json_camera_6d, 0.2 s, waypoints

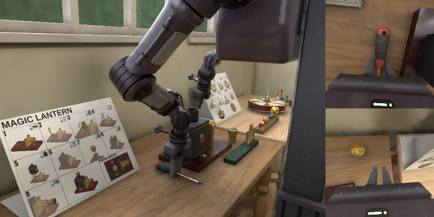R 191 -7 1478, -15 81 57, 61 -38 70, 14. L 46 233 1006, -7 96 28, 60 -18 78, 27. Base. Camera 1292, 2 -97 -25
{"right": {"position": [0.191, -0.007, 1.478], "rotation": [-0.780, -0.448, 0.437, 0.609, -0.380, 0.696], "gripper": 0.014}, "left": {"position": [0.046, 0.233, 1.006], "rotation": [-0.798, -0.224, 0.560, 0.599, -0.185, 0.779], "gripper": 0.027}, "base": [0.000, 0.000, 0.000]}

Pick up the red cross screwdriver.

{"right": {"position": [0.191, -0.007, 1.478], "rotation": [-0.780, -0.448, 0.437, 0.609, -0.380, 0.696], "gripper": 0.014}, "left": {"position": [0.046, 0.234, 1.006], "rotation": [-0.798, -0.224, 0.560, 0.599, -0.184, 0.780], "gripper": 0.000}, "base": [0.000, 0.000, 0.000]}
